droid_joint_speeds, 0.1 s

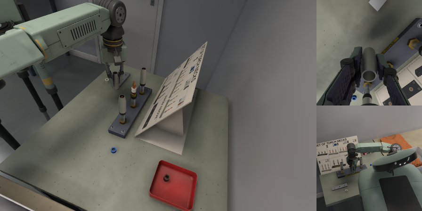R joints 35 111 -70 121 -62 95 130, 541 195 129, 0 0 -100, 62 78 0, 24. Torso joints 618. Base. Camera 899 -192 526, -26 65 -71, 86 49 14

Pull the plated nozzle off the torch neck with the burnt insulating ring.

[0.07, -0.07, -0.22, 0.43, -0.22, -0.34, 0.60, 1.00, -0.010, 0.000, 0.000, 0.00]
